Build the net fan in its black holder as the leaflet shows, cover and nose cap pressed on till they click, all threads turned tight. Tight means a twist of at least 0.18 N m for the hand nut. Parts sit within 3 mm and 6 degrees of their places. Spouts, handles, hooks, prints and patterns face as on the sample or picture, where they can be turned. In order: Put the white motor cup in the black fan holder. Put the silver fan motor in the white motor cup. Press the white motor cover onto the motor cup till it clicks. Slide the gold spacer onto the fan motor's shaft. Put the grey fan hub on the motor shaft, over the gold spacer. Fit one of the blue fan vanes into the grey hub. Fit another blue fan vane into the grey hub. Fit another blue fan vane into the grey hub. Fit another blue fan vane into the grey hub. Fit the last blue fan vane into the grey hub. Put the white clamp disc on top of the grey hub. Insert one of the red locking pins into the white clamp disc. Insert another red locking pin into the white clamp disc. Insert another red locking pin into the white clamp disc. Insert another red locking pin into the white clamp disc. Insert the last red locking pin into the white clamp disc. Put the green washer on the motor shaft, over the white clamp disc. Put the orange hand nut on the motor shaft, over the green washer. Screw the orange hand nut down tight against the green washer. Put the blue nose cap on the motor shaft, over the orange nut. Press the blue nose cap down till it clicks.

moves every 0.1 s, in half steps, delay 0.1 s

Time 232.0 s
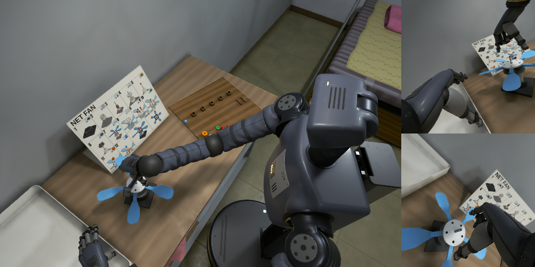C555 R445722358502600505414499551070t515488623i515601625m506543574r490540566l479540559e522710389 L426732302490582556560550438096t515512623i521394624m504394625r487393622l472396602e519700237

hold
hold
hold
hold
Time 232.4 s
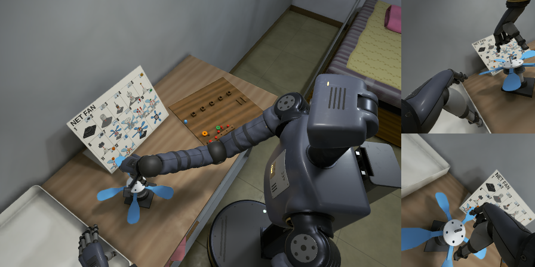C555 R445722358502600506414499551070t515488623i515601625m506543574r490540566l479540559e525712382 L426732302490582556560550438096t515512623i521394624m504394625r487393622l472396602e519700237

hold
hold
R510488510500498500500t500506501i500498500
R523478522500496500500t500515501i500490500e498504535
R540484540500492500500t500515499i500491500e503512569
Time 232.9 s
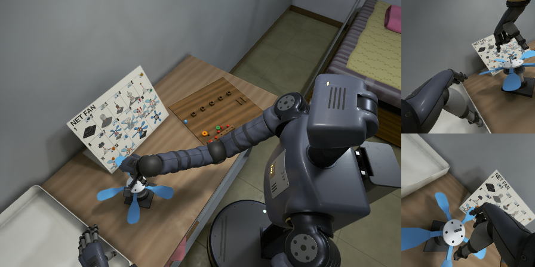C555 R446721359502600506414499551067t515489623i515600626m506543574r490540566l479540559e525713383 L426732302490582556560550438096t515512623i521394624m504394625r487393622l472396602e519700237

R553498556502486499500t500513494i500493498e518526581
R564512565501480497500t500512487i500491488e540542583
R572518570501476497500t501511485i501488482e555544586
R575522573502472499500t501511489i501491485e561534606
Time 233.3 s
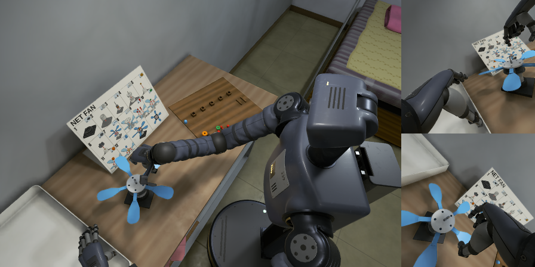C555 R456720370501600507409498542040t515510618i515586623m506543574r490540566l479540559e529718398 L426732302490582556560550438096t515512623i521394624m504394625r487393622l472396602e519700237

R575526573502470499500t501512494i501491493e567528609
R574530574502470499500t501507498i501490499e578526599
R572530575502472499500i501495500e589520591
R573528572502472499500i501495500
